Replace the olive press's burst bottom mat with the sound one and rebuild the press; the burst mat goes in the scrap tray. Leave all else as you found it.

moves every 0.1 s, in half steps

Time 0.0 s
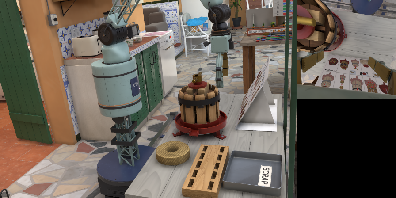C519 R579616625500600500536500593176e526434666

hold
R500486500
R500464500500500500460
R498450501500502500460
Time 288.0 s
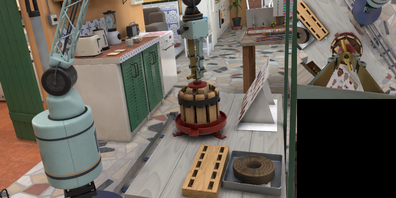C519 R544592598500600500468500595038e452434600

R496502500500580500500
R496502500500580500500
R496502500500580500500
R496502500500580500500
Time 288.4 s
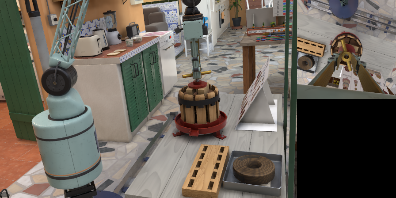C519 R544592598500600500529500596038e451433600

R496502500500572500500
R496502502500560500500
R496502502501538502500
R496502502501516502500
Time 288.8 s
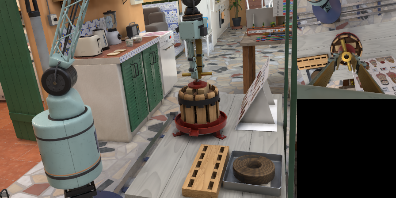C519 R544592598501600500562500578038e451433600

hold
hold
R496498502
R496496502
hold
hold
hold
R500496500500500500500
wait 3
R498498501500500500513
hold
R496496502501500502500
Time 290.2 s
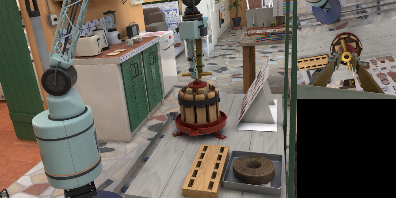C519 R544592598500600500563500578038e451433600

hold
hold
hold
hold
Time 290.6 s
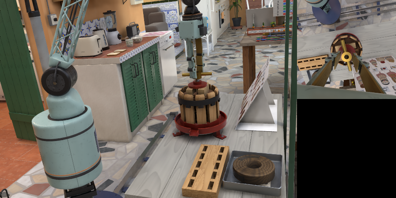C519 R544591598500600500563500578051e451433600

hold
hold
hold
R500492500
R500472500
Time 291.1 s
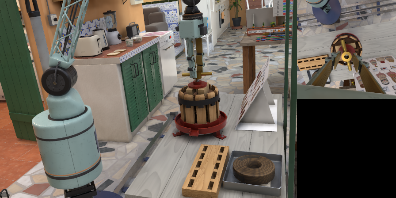C519 R544590598500600500563500578051e451433600

R502460504500500500460
R508466512500500500460
R516480521500500500460
R523492529
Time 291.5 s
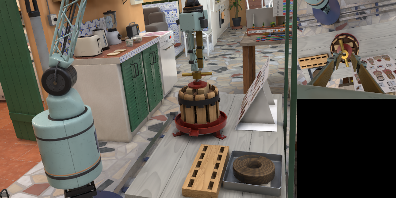C519 R546583601500600500563500578034e448432602

R526498532500500500460
R526500532
R520502528
R515504517
